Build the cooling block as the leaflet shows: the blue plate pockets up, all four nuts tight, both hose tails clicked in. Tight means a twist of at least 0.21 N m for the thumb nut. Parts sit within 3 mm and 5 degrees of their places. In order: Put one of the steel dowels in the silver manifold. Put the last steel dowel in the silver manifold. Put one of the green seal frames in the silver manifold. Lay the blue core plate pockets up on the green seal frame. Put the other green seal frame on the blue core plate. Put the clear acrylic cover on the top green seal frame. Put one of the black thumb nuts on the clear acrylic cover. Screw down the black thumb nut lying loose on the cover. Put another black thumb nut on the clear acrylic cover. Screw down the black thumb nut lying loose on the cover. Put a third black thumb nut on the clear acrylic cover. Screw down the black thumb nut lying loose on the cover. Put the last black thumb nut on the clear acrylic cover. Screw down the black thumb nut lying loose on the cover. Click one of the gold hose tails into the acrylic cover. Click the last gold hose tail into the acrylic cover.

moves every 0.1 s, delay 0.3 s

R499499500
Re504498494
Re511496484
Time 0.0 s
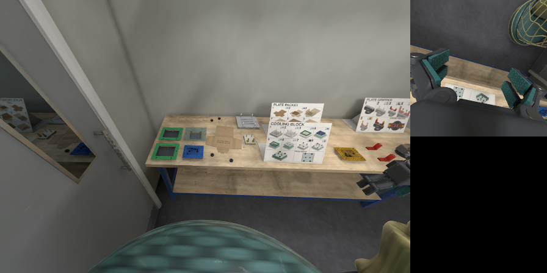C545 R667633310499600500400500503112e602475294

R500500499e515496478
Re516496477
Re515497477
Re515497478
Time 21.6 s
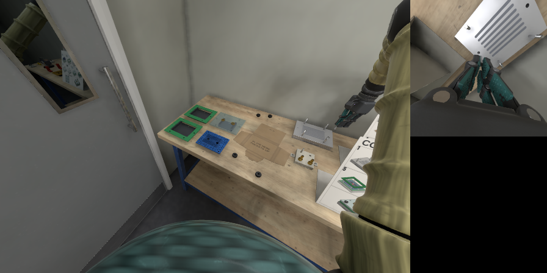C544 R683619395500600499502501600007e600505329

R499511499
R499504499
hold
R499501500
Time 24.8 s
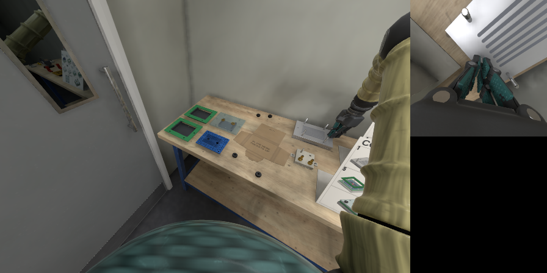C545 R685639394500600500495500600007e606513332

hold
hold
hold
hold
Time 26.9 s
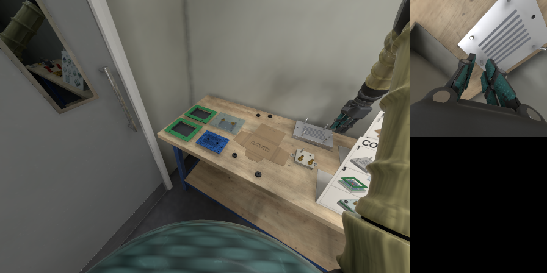C545 R676622390500600501505499600024e595499327

R451500474499516501500e455484495
R450500474500516501500e455486495
R451501475500516501500e456487493
R456503477499514501500e462490494
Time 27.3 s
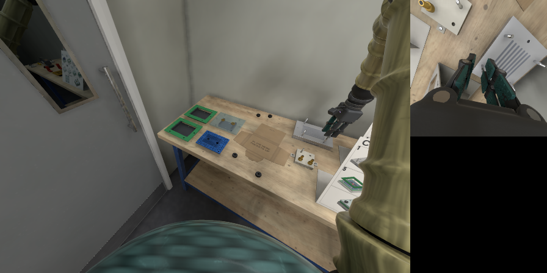C545 R655620379501600500528499596024e576488323

R471512485499509501500e479499500
R485522493499505501500e496506506
R495522498
R499514499
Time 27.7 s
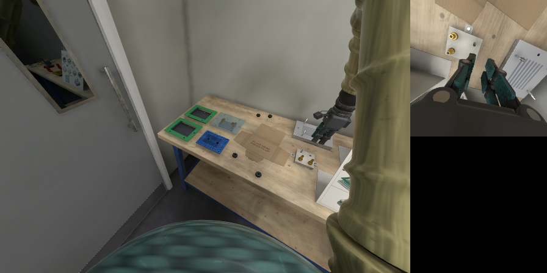C544 R635621368501600501549499587024e558483321

R499505499
R499501500
hold
R500501500
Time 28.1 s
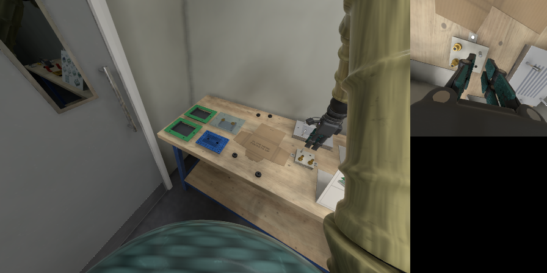C545 R631629366500600500553501585024e558485323

hold
hold
hold
hold
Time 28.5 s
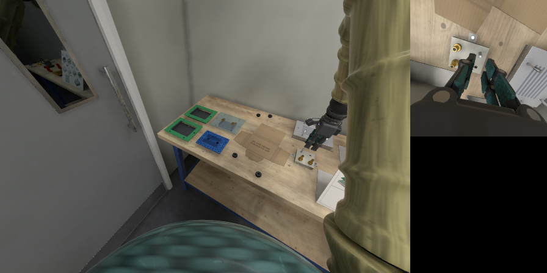C545 R631629366500600500553501585024e558485323

R500504500
R499508499
R499514499
R499519500
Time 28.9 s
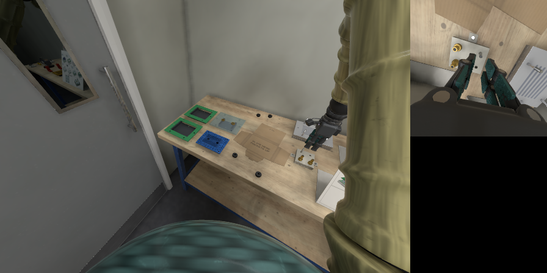C545 R631629366500600500553500585024e558485323

R500520500
R500517500
R500511500501500499500
R499507500
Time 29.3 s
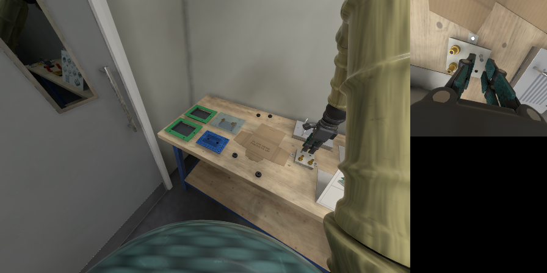C545 R631636366500600499553501585024e561488325

hold
hold
R500499500500500500476
hold
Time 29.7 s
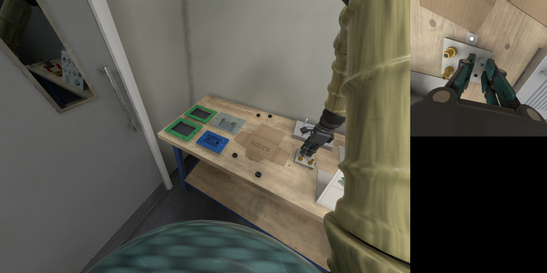C544 R631641366500600500553500585024e564490328

hold
hold
hold
hold
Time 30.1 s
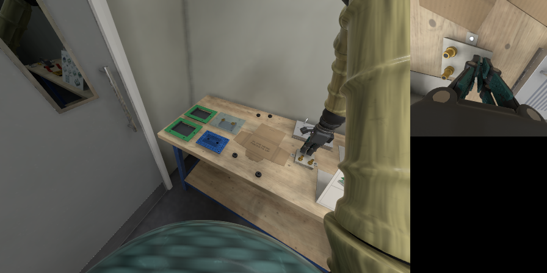C545 R631641366500600500553500585007e564490327

R499494499
R499486499
R500474500
R501465503
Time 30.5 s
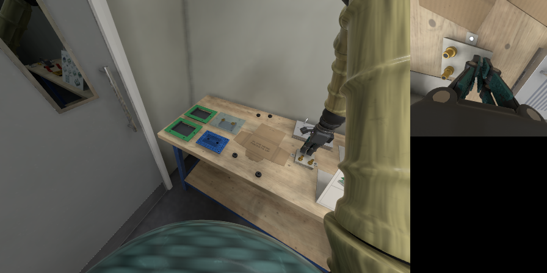C545 R631641366500600500553500585007e564490327

R505460514
R510462527
R515474539
R518487547
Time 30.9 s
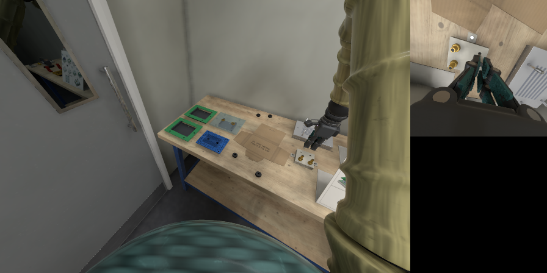C544 R631629367500600501553499585007e560485324

R520497551500501500500
R520500552e514529525
R520500551e516530524
R519501550e519531523
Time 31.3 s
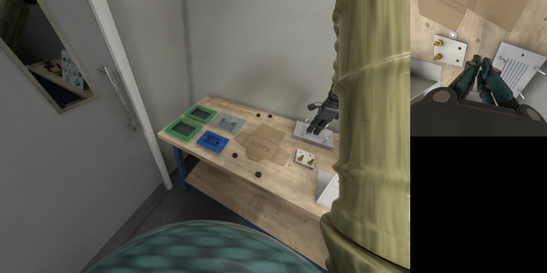C544 R638619384500600500553500585007e558488326

R517509545501500500500
R514519537
R508526522
R502528508
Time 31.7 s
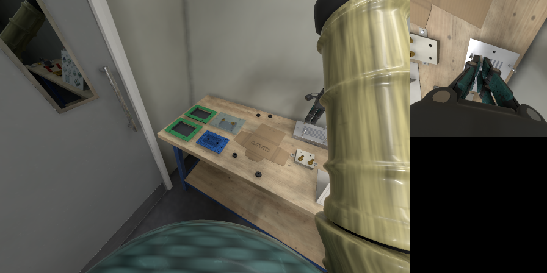C545 R646619406500600499553501585007e565501337

R500521500
R500513499
R499506500
hold
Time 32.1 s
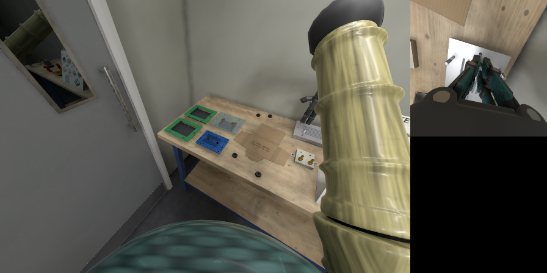C545 R649630414500600499553501585007e571512343

hold
hold
hold
hold
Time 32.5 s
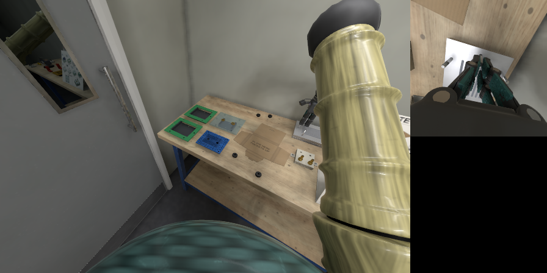C545 R649633414500600500553500585007e571514344

hold
R500500499
R500501499
R500503500
R500505500
R500505500
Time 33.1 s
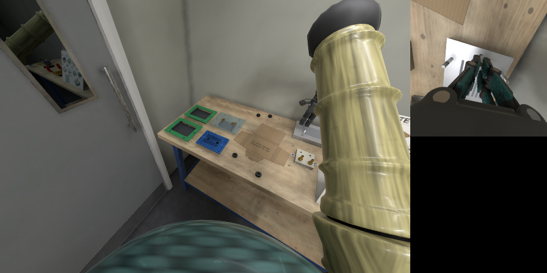C545 R649633414500600500553500585007e572514344

R499505499
R499504499
R499505500
R500506500
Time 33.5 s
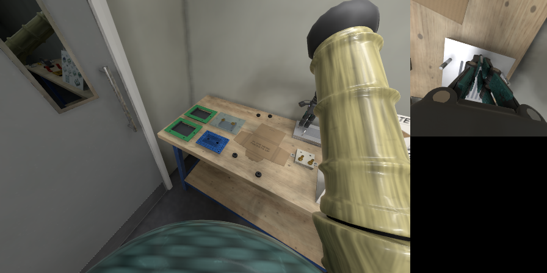C545 R649635414500600500553500585007e572515345

R500508499
R500505499
R500503499
R500503499
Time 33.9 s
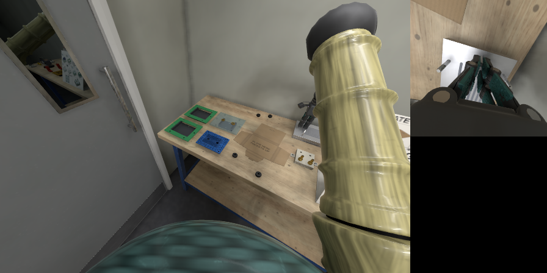C545 R649637414500600500553500585007e572516345

R500504499
hold
hold
R500499500500500500500
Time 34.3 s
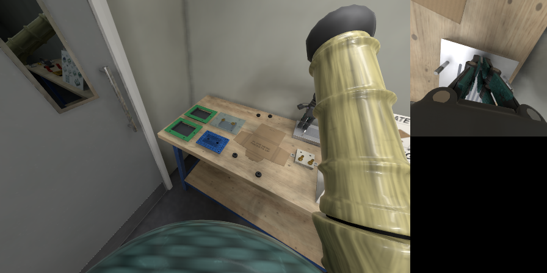C545 R649639414500600500553500584007e573517346

hold
hold
hold
R500499499500500500517
hold
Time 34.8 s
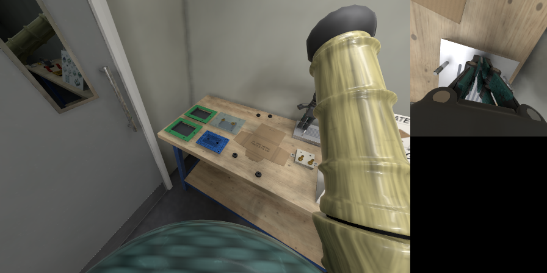C545 R649639414500600500553500585007e573517346

hold
hold
hold
R499500500
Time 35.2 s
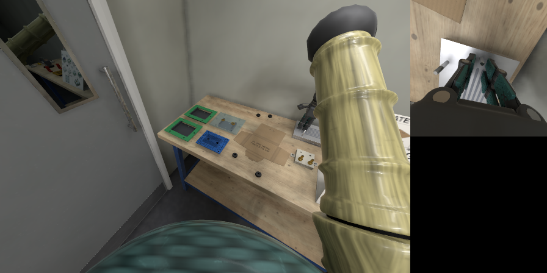C545 R649639414500600500553500585024e573517346

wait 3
R500493500
R499486499
R496473499
R491463499500500499524
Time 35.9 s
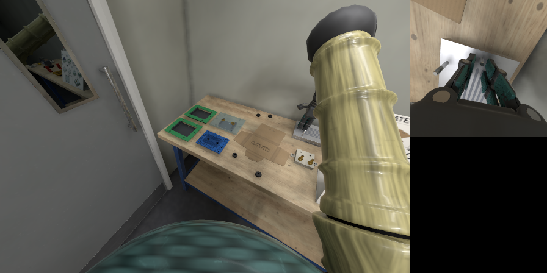C545 R649639414500600500553500585024e573517346

R475464498
R459474497499500500500
R449487498
R445496498e457489494
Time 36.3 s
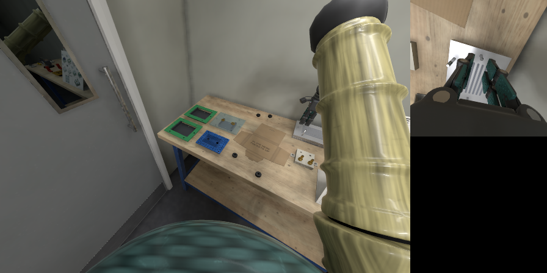C545 R647627414500600501554499584038e570511343

R445500497e456491494
R445500497e459491492
R444499497e460491490
R445499496e460494490
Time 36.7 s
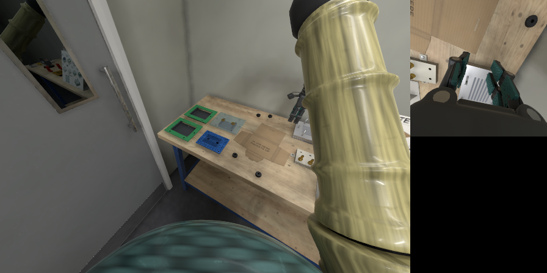C545 R625622412501600500553500585048e554503339

R444500497e468490486
R444500497e485481482
R445499496e497477480
R446499497e502477480
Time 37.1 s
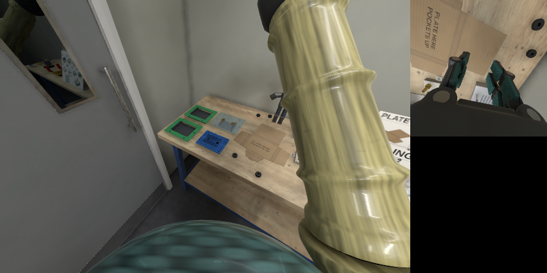C545 R601622411501600500554500584048e536500335

R445500497500500501500e498482483
R445499498e497485485
R445499497e498487486
R445499497e498489488
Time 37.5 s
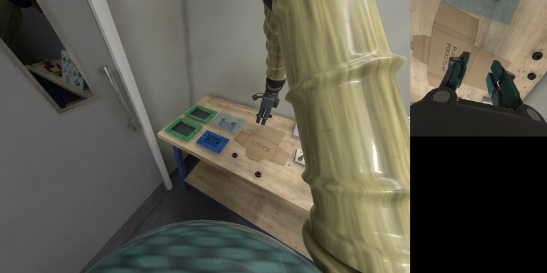C544 R577622410501600500554500584048e531491327

R445499497e500490489
R445500497e498493492
R445500497e496495493
R444500497e495496495
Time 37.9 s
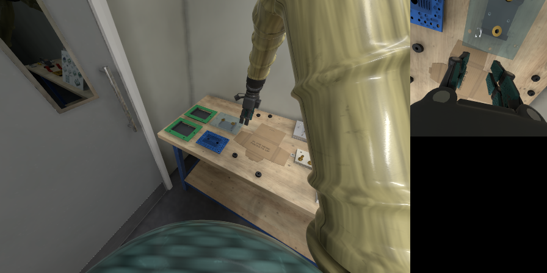C544 R553622408501600500553500584048e529486320

R445500497e494498496
R446499497e497499498
R445499497e500500500
R445499497e499501502
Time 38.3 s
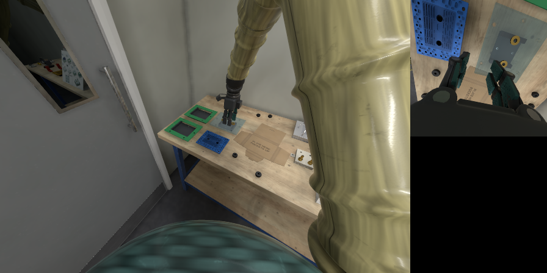C545 R529622407501600500553500585048e527483317

R445500497e495504502
R444500497e494506504
R444500496e494507505
R445500496e492508506
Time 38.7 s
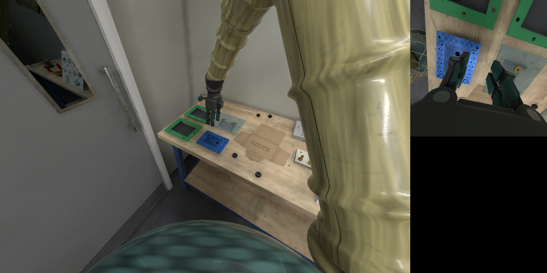C544 R506622405501600500553500585048e524484317

R445500497e495510509
R445500497e498512512
R448500497e497514512
R451501497e493514511
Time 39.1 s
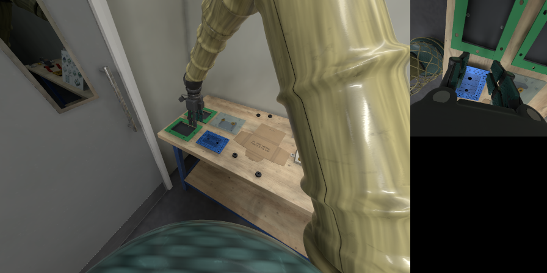C545 R481621404501600500553500585048e520487319

R461504498e495514511
R472507498500499501500e498513511
R486510499e500510509
R496510500
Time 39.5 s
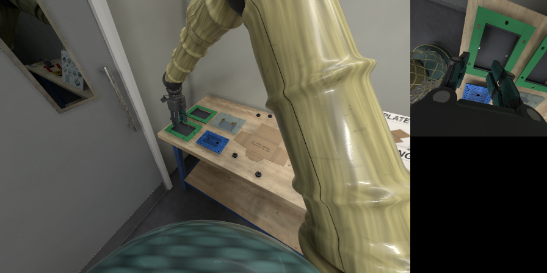C545 R460622402501600500553500585048e517492323

hold
R500503499
hold
R501500500
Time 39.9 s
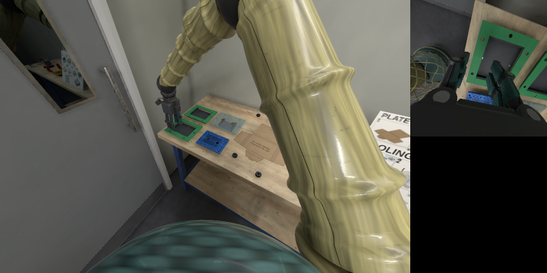C545 R454626402500600500553500585048e516497327

hold
hold
hold
R500505499
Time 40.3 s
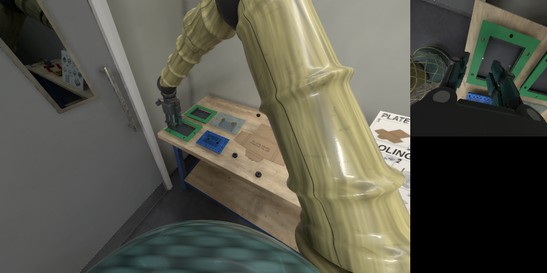C545 R455626402500600500553500585048e516497327

R500511498
R500520498
R500527498
R501528498e496513509
R500524499e498512508
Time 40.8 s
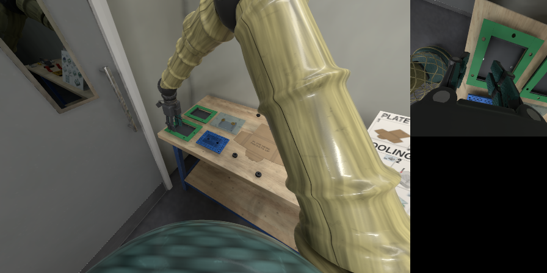C545 R455629402500600500553500585048e516498328

R500515500e498508505
R500509499e498505503
R500503500
R500501500
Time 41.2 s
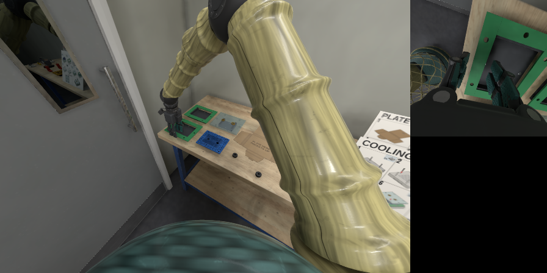C545 R455640401500600500553500585048e514503331

R500500500
hold
R500500500500501500460
R500499500500501500460
R500499500500500500460
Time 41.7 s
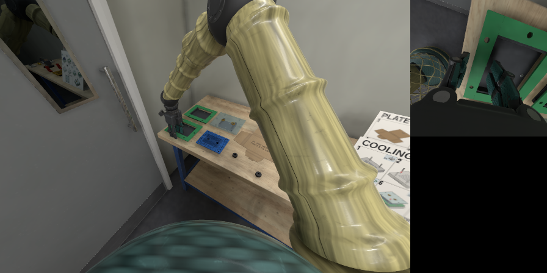C545 R455642401500600500553500585048e513505332

R500500499500500500471
hold
R500500500
hold
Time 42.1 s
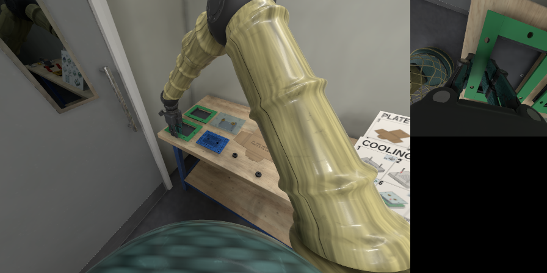C545 R455642401500600500553500585028e513505332

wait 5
R500494500
R501486500
R503473500
R508462499e514478488
R521460498e524474487
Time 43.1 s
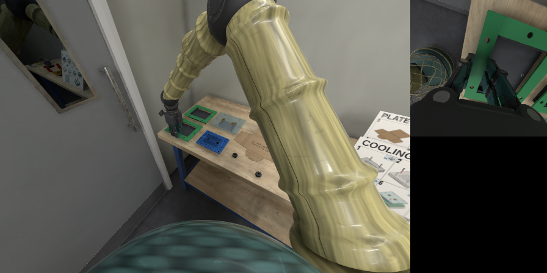C545 R455641401500600500554500584028e513504331

R536467498e531474488
R547480498500500500500e535478491
R552492497e535483494
R553499496e535487496
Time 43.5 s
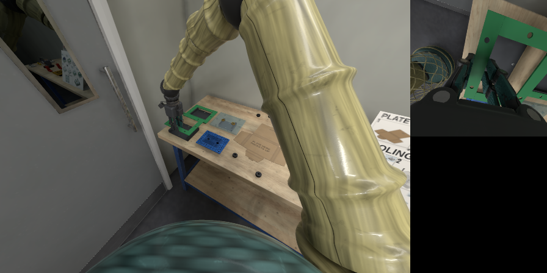C544 R459627401500600500553500585028e519496327

R553499497e526487492
R555499497e519486489
R553499496e523488491
R554498497e530490493
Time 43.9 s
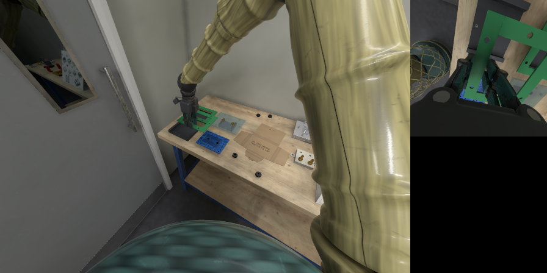C545 R480622400499600500553500585028e535488324

R555500497e533493494
R554499497e534494494
R553499497e533494493
R553499497e533495493
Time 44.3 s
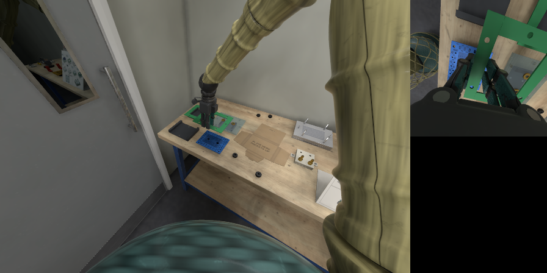C544 R504622399499600500553500585028e546483320

R554500497e533497492
R554499497e533497491
R553498497e533498491
R553498497e533499491
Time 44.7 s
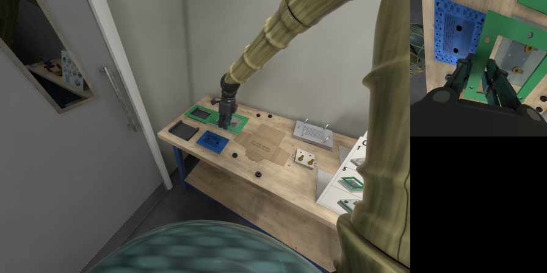C544 R527622397499600500553500585028e562480318

R554500497e533500490
R554500497e533501490
R553499497e532502489
R553499497e532502488
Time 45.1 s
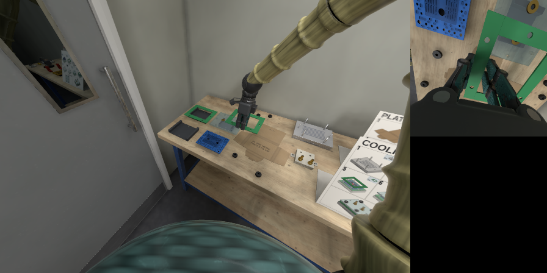C544 R551622396499600500553500585028e578480314

R553499496e532503488
R553499496e530504488
R553499497e530505488
R554499497e530507488
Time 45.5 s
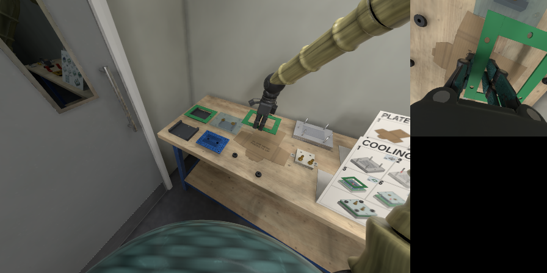C545 R574622395499600500553500585028e593481309

R554499497e530507487
R553499497e529508487
R553498498e527509488
R553499497e527510487
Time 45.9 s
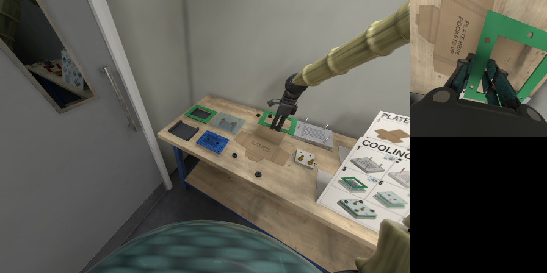C545 R598622394499600500553500585028e607484304

R554499497e527511487
R554499497501500499500e525511488
R552499497e524512489
R549499497e522512491
